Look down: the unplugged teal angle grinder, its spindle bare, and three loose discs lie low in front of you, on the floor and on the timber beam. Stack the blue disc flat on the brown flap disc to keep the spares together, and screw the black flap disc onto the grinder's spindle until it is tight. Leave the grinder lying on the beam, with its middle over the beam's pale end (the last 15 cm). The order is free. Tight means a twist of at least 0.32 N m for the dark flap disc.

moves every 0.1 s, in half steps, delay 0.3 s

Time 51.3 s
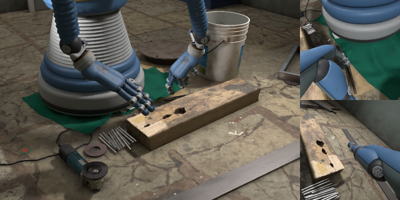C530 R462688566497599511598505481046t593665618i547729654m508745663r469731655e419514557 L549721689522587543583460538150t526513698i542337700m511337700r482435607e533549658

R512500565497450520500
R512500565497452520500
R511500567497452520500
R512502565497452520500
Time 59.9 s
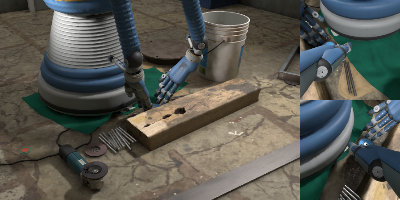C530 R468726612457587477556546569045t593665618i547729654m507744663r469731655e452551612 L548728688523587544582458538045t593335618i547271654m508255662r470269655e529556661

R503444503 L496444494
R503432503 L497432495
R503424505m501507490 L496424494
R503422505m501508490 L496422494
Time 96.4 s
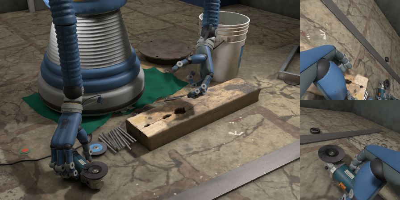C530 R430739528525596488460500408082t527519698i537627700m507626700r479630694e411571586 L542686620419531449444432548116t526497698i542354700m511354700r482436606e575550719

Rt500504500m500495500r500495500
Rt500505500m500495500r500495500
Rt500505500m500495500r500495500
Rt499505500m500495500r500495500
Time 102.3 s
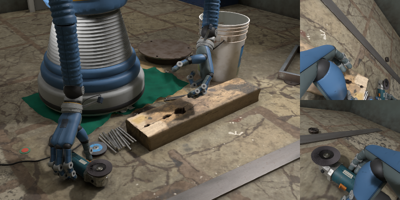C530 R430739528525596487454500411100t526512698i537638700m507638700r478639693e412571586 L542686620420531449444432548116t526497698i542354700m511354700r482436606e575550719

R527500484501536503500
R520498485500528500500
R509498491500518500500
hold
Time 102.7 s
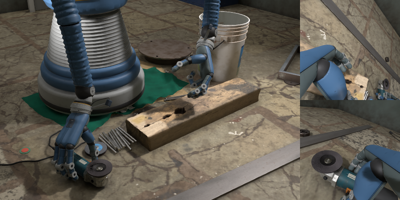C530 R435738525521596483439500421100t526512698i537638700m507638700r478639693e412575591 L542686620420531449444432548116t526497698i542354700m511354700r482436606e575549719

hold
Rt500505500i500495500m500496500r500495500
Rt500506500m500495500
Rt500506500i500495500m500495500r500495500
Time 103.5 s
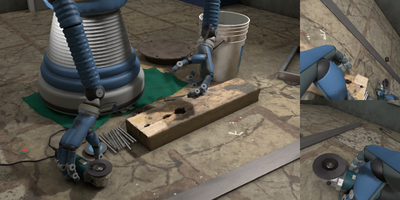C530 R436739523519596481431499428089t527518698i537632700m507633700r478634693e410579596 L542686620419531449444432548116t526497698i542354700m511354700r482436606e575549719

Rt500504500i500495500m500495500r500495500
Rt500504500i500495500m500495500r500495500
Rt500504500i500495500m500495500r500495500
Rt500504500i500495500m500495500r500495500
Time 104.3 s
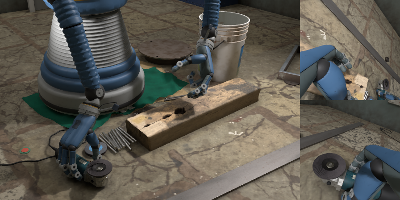C530 R437739523519596481431499428066t527528698i537619700m507620700r478621693e410580596 L542686620419531449444432548116t526497698i542354700m511354700r482436606e575550719

Rt500504500i500501500
hold
Rt500504501
Rt499504500
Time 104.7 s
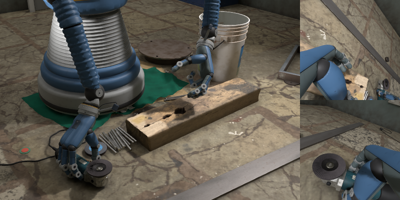C530 R436739523519596481431499428059t527532698i537616700m507619700r478621694e410579596 L542686620419531449444432548116t526497698i542354700m511354700r482436606e575550719

Rt499500500i500499500m500499500
Rt500510498i500492499m500495499r500499500
Rt502522495i500486497m500492498r500497500
Rt503531492i500482496m500490497r500496499
Rr500496499
Rt502530492i500481496m500489497
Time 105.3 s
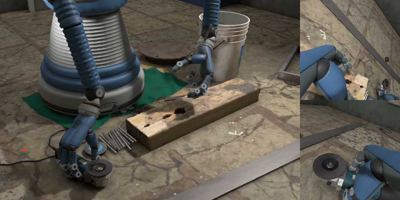C530 R437739523519596481431499428054t527537698i537615699m507618699r478620693e410580596 L542686620419531449444432548116t526497698i542354700m511354700r482436606e575550719

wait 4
R497492503
R497490503
hold
hold
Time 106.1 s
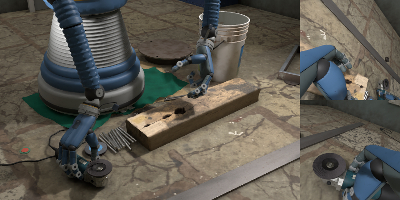C530 R437739523519596481431499428054t527537698i537615699m507618699r478619693e410580596 L542686620419531449444432548116t526497698i542354700m511354700r482436606e575549719

hold
hold
R499478502
R500464500
R500450500e538434443
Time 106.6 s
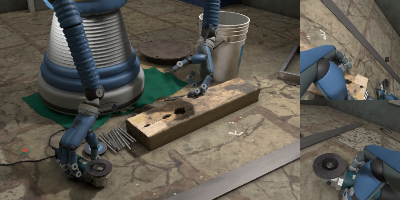C530 R436739523519596481431499428054t527537698i537615699m507617699r478619693e410579595 L542686620420531449444432548116t526497698i542354700m511354700r482436606e575549719

R499440496
R497428495
R497428497
R499430496
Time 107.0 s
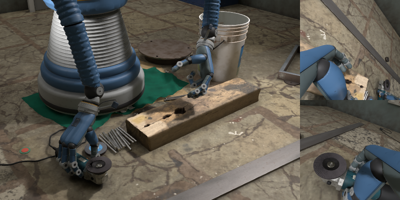C530 R437735524520596481431500428054t527537698i537615699m507617699r478619693e414572589 L542686620419531449444432548116t526497698i542354700m511354700r482436606e575549719

R499438496
R499454496
R499466496
hold
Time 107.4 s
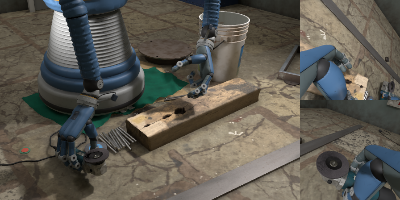C530 R436726524520596481431500428053t527537698i537615699m507617699r478619693e420561582 L542686620419531449444432548116t526497698i542354700m511354700r482436606e575549719

hold
hold
hold
hold
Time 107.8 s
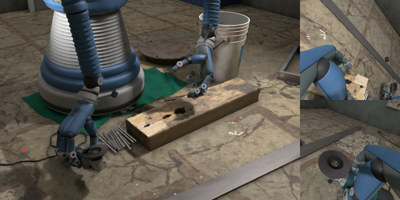C530 R436725523519596481431500428053t527537698i537615699m507617699r478619693e421558580 L542686620419531449444432548116t526497698i542354700m511354700r482436606e575549719

hold
R500490500
hold
hold
R498490499
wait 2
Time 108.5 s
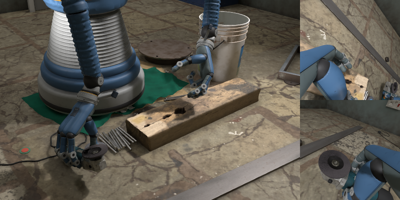C530 R436725523519596481431500428053t527537698i537615699m507617699r478619693e421558580 L542686620420531449444432548116t526497698i542354700m511354700r482436606e575549719

R501470504
R506450508
R513424513
R515408518
R518398521t503531492i499482496m501491498r500497500
R521396526
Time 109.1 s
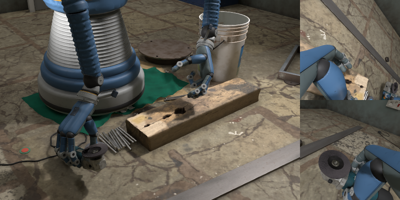C530 R437722524520596481431500428053t527537698i537615699m507617699r478619693e423554577 L542686620419531449444432548116t526497698i542354700m511354700r482436606e575549719

R528402530e543404478
R534410537
R546424547503498503500
R557436557
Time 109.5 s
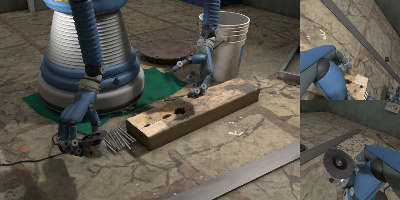C530 R440709526520596480431499428054t526537698i536615699m507617700r478619693e428540572 L542686620419531449444432548116t526497698i542354700m511354700r482436606e575550719

R571454570
R582468582502496501500
R589480589t506531492m500489496r500497500
R595488595
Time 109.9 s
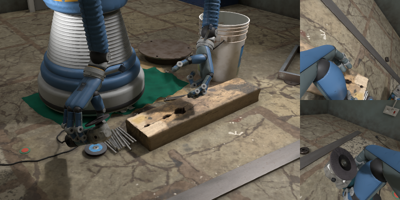C530 R446699533519596481432499427054t525537698i536615699m508618700r478618693e435531573 L542686620419531449444432548116t526497698i542354700m511354700r482436606e575550719

R595490595502496501500
R597490595
R597490595503496499500e532518549
R597490595501496498500e522526543
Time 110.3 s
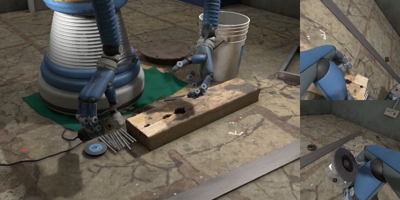C530 R459697545519596481433499426054t525537698i537615699m508618700r478616693e442532581 L542686620419531449444432548116t526497698i542354700m511354700r482436606e575549719

R597490595501496496500e510534533
R596490593t507531492m500489497r500498500e506546534
R594490590503496497500e501550534
R592490590e498554537 Le498506493
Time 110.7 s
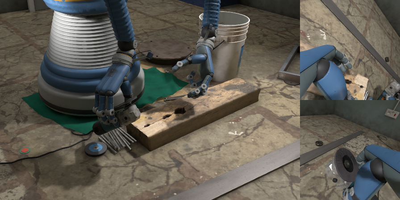C530 R474697560519597482435498424054t525537698i537615699m508618700r478615693e447535589 L542686620420531449444432548116t526497698i542354700m511354700r482436606e575549719

R583494580503496497500e498556537
R570502568e494558536
R556510552e495556540
R547522543t510531492e496556545
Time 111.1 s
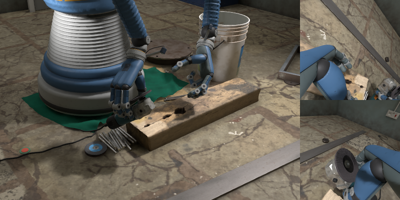C530 R490698575518597482437497423054t525537698i537615699m508618700r478615694e447543595 L542686620419531449444432548116t526497698i542354700m511354700r482436606e575549719

R541532541e492564548
R535540539t515531493m499486496r500495499e485572552
R530542535e484568549
R524546535t509530492m499486496r499496500e484562547 L498496499
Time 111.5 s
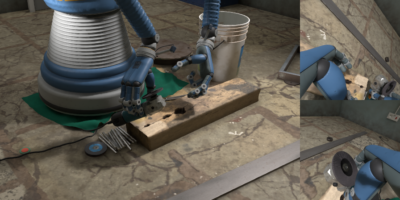C530 R497700580516597482439495421055t520537697i537614699m508621701r479621694e447551602 L542686620419531449444432548116t526497698i542354700m511354700r482436606e575549719

R516544535r499497501e487550540
R512538527e490542530 L498496499
R507528511r499496500e490534524
R499526502t505523495i500492499m500487497r500494499e491532522
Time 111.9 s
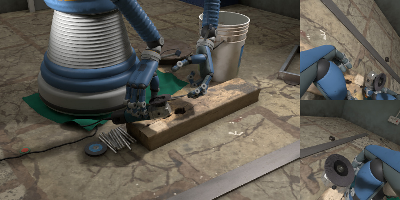C530 R500705582513597482441493420056t518537697i537614699m508623701r479627692e445560610 L542686620420531449444432548116t526497698i542354700m511354700r482436606e575549719

R496536501t504513498i500496500m500490498r500497500e489542534 L500498500
R496544501t504509499i500498500m500491498r500498500e487550546
R496552501t504505500i500501501m500492499e484560562
R496558501t504501501i500503501m500493499r500499500e479566571 L500498500
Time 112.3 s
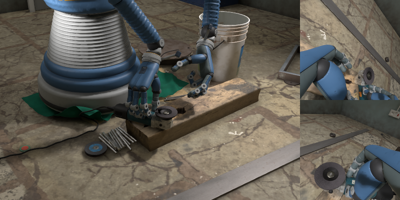C530 R503707585518597482438497422033t523551694i536602697m507617699r478624693e444561612 L542686620420531449444433548116t526497698i542354700m511354700r482436606e575550719

R493558502t504496502i500504501m500495499e480566573
Rt504494502i500505501m500496500r500500501e479562569 L498496499
R497490501500500500500 L500498500
hold
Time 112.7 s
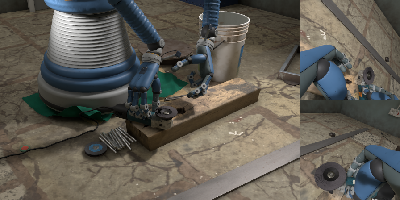C530 R503708585518597483438498422037t523548695i537605698m507617699r478625693e444562613 L542686620419531449444433548116t526497698i542354700m511354700r482436606e574550718

R498486506
hold
Rt504500501
R499504502t502501501m500498500
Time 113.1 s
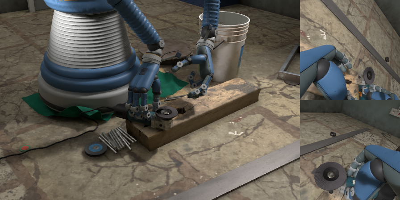C530 R503708584518597484439498421043t523543696i537609699m507616700r478625694e444561611 L542687619419531449444432548116t526497698i542354700m511354700r482436606e575550718

R499506502t501500500m500499500
Rt500499500i500501500m500501500r500501500
Rt500497500i500503500m500503500r500503500
Rt500495500i500504500m500504500r500504500
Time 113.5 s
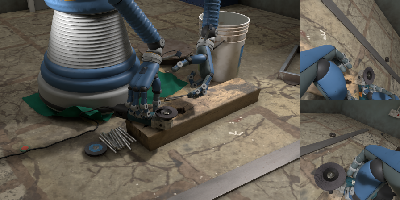C530 R503707584518597483438497422043t523543697i537609699m507616700r478625694e444561611 L542686620420531449444433548116t526497698i542354700m511354700r482436606e575549719

Rt501494500i500505500m500505500r500505500
Rt503487501i500509500m500508500r500505500
Rt505486501r500502500
Rt505486501i500505500m500503499r500498500
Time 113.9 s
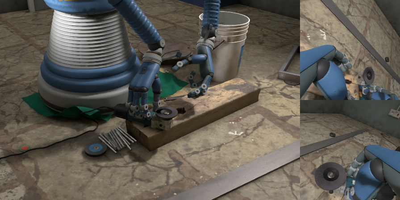C530 R503708584518597483438498422049t522541696i537613699m507619700r478628694e444562612 L542686620420531449444432548116t526497698i542354700m511354700r482436606e575550719

Rt503494501m500497500r500495500
R497494501t500496500i500506500m500501500r500499500
R497480501t499490500i500514500m500510500r500509500
R496464501t499482500i500521500m500519500r500519499
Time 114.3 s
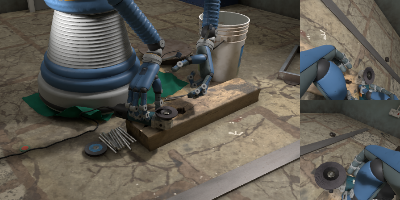C530 R503708585518597483438498422073t527525698i537621699m507626699r478630694e444562612 L542686620420531449444432548116t526497698i542354700m511354700r482436606e575549719

R494446500t500481500i500520500m500519500r500519499
R492434499t500488500r500510500
R494426500r500502500
R494424500
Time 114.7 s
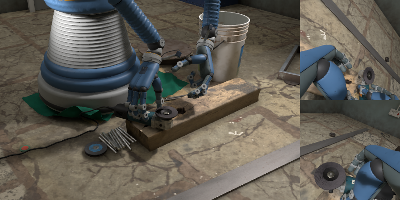C530 R503706585518597483438498422103t526510698i537639700m507639700r478643694e445558608 L542686620419531449444432548116t526497698i542354700m511354700r482436606e575550719

R494430500
R494442500
R496460501
hold
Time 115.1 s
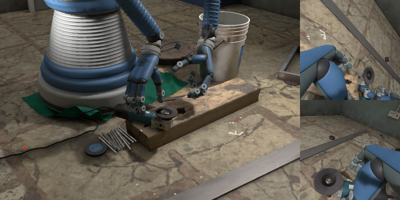C530 R502695585519597482438498422119t526502698i537647699m507647700r478648693e446549599 L542686620419531449444432548116t526497698i542354700m511354700r482436606e575550719

hold
hold
hold
hold
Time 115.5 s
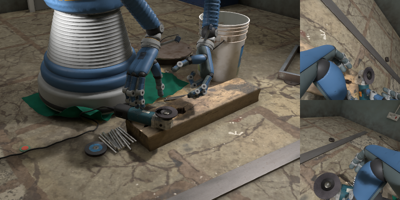C530 R501690585518597483438498422119t526502698i537647699m507647700r478648693e447545596 L542686620419531449444432548116t526497698i542354700m511354700r482436606e575550719

Ri500501500
Rt500495500i501506501m501504500r500489499
Rt500488500i503508501m502510500r500449485
Rt500484499i504515499m503516500r502422449
Rt500487499i503509500m503516500r503437423
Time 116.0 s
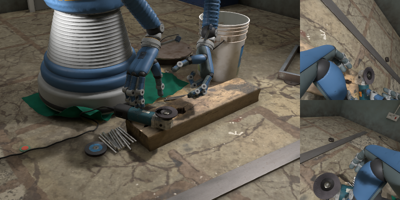C530 R501690585518597483438498422123t526501698i537650700m507648700r478645693e447545596 L542686620419531449444432548116t526497698i542354700m511354700r482436606e575549719

Rt500493499r503472440
Ri501504499r502495472
Rr501499490
Rr500501493
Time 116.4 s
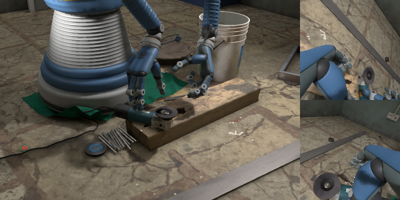C530 R501690585518597483438498422154t526483696i541663700m511667700r481564615e447545596 L542686620419531449444432548116t526497698i542354700m511354700r482436606e575549719

Lt508496501i500495499m500499500
Lt548471500i501477495m500485500r500501511
Lt583430481i503448480m499450495r498486552
Lt579394452i504437467m498430483r492421583
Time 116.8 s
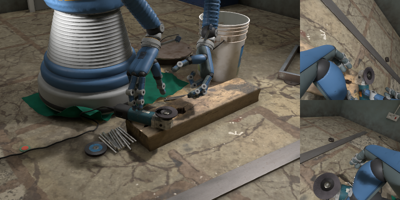C530 R501690585518597483438498422154t526483696i542668698m511668700r482564607e447545596 L542686620419531449444432548116t533494699i542351699m511353700r482436607e575550719

Lt528381430i503448465m497427466r489352546
Lt483409441m498461476r490355489
Li501487487m499483486r495417462
Lt483487495i501497497m499499499
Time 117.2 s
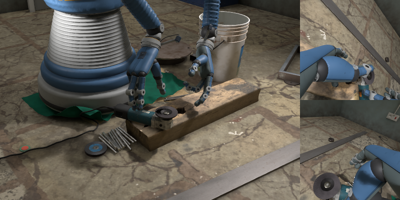C530 R501690585518597483438498422154t526483696i542668698m511668700r482564606e447545596 L542686619420531449444432548078t626385651i546284667m509277682r474352694e575550719

Lt495506510i502511511m499532520r501510509
Lt489518521i503524522m500621525r505586537
Lt476526524i503540530m501664464r510654498
Lt463527519i502532521m502622408r511640428
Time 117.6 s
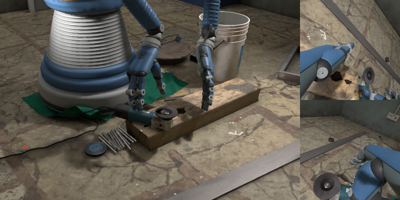C530 R501690585518597483438498422154t526483696i542668698m511668700r482564606e447545596 L542686620420531449444432548041t597341625i548276660m508271677r469273660e575550719

Lt471518508r513572409
Lt484506500i499512506r504512443
Lt497504502m500499492r499501486
Lt501504502m500499497r499499493
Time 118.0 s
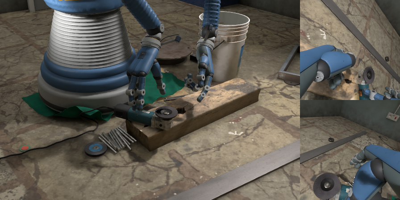C530 R501690585518597483438498422154t526483696i542668698m511668700r482564606e447545596 L542686620419531450444432548000t559371651i551316690m509436612r483440615e575549719

R505496497501496503500t500507502i500488501m500492500 Lt501504501
R516498491503488505500t500511502i500484501m500488500 Lt500502499i500501500
R533498484507478511500t500514501i500487500m500488500
R549500474509468516500t500511500m500488500
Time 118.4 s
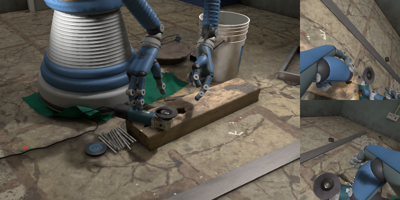C530 R501690585518597483438498422154t526484697i541663699m511666700r482564606e447545596 L542686620419531449444432548000t557376652i550324694m510435603r482440596e575549719

R561502470513460519500t500508499i500496500m500495500 Lt499500500
R566502465512454521500t500504500m500495500
R569502464514452521500t500502500i500496500m500498500
R571502465514450521500i500499500m501497500
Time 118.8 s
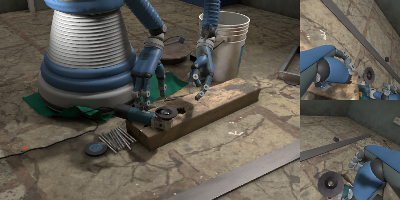C530 R507690582512599489449497414123t526501698i541650699m511650700r482564606e448544598 L542686620420531449444432548000t556376651i550325694m510435603r482440595e575549719

R561500470511440518500
R543498478505418510500m500499500
R523496489501396503500 L494498498
R508496494499376497500 L479506493500496500500
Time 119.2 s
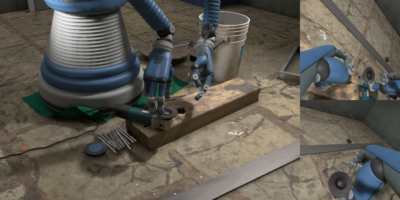C530 R517692577501600499473499404119t526502698i541647700m511647700r482564606e450545601 L542686620420531449444432548000t555376651i550325694m510435603r482440595e575549719

R497498501501364496500 L458514486499492502500
R492498506503364499500 L441522480497488501500
R487498506504368501500 L431528479497486501500e465562522
R486500510504374501500e432480414 L426530475497486501500e459568528
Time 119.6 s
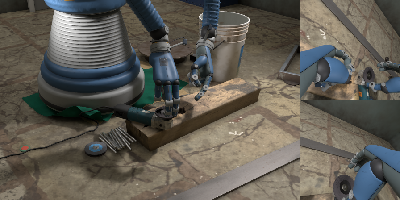C530 R521691575500600498530499405119t526503698i541647700m511647700r482564606e448535591 L540687619420531448444432547000t555376651i550325694m510435603r482440595e574551719

R487500508504376501500e392516399 L424532475497486501500
R487498506504376499500e366546396 L422530474497484501500
R491496501505380497500e364564415 L422530474497484501500
R493494496503384497500 L424528475497484501500
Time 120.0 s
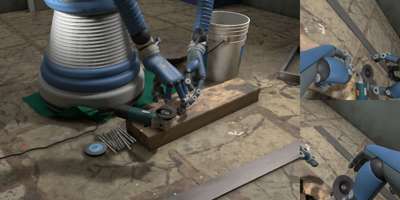C530 R521692576499600499584500445119t526503698i541647700m511647700r482564606e441529579 L531692615423529443442432545000t555376651i550325694m510435603r482440595e569559723

R492494493503390497500 L430528477497484501500
R488498492503396497500e418600498 L435526479497486501500
R486500491503404497500e456596525 L439526480499486502500
R486500491504410495500e493590552 L439524480499486502500
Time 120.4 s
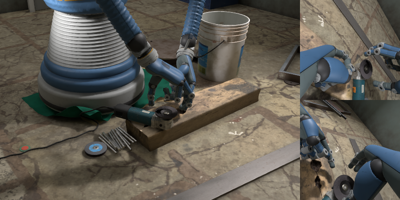C530 R521691577498600499600502505119t526503698i541647700m511647700r482564606e426536569 L520697611427528438439432542000t555376651i550325694m510435603r482440595e561570728

R491498497504434495500e511568554 L439524480499486502500
L443524481497488501500
L456518485
R497498501 L473510493500494500500
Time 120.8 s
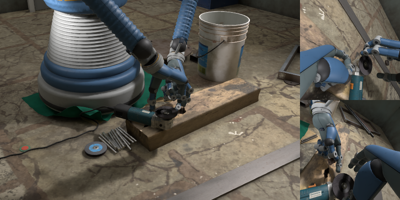C530 R520692576499600500585501552119t526503698i541647700m511647700r482564606e422548573 L511701607430526433438432538000t555376651i550325694m510435603r482440595e552579731

L486502497500496500500
R497496501
hold
hold
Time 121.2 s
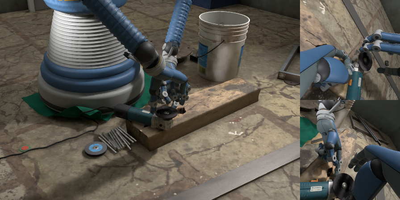C530 R519692576500600500582500558119t526503698i541647700m511647700r482564606e423550575 L506703605433526431437432536000t555376651i550325694m510435603r482440595e546584732

R498506499 L496496492
R500518500 L492496487e487508494
R499530502 L490496480e487510489
R499534502 L488496479e485510489
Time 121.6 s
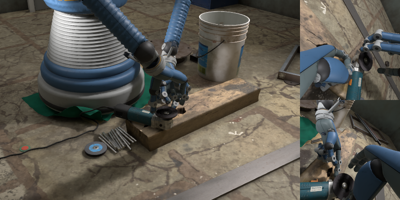C530 R519692576500600500582500558119t526503698i541647700m511647700r482564606e423550575 L506703605433525430437432536000t555376651i550325694m510435603r482440595e546584732

R499534502 L488496479e486508485
R500530500498500499500 L490496480
R499522504 L492496485
hold
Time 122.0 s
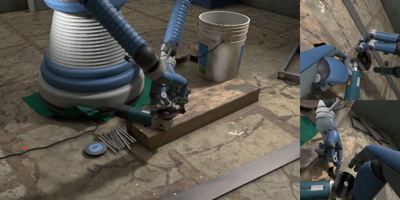C530 R520697576500600501582500558119t526503698i541647700m511647700r482564606e425556582 L504703602433525430437432536000t555376651i550325694m510435603r482440595e544585731

hold
Rt500504500i500495500m500496500
Rt500511500i500487500m500488500 Li501499499
Rt500511500i500487500m500488500
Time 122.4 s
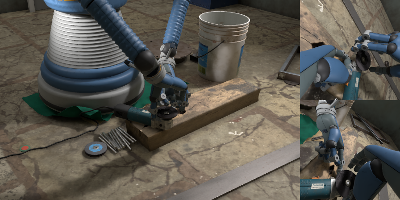C530 R520700576500600501582500558119t526503698i541647700m511647700r482564606e427560588 L504704601433526430436432536000t555376651i549325694m510435603r482440595e543586730

Rt500511500i500487500m500488500 Li501498499
Rt500498500i500495500m500495500
Ri501500500m500495500
Rt500505500i500498500m500498499 Li501499500
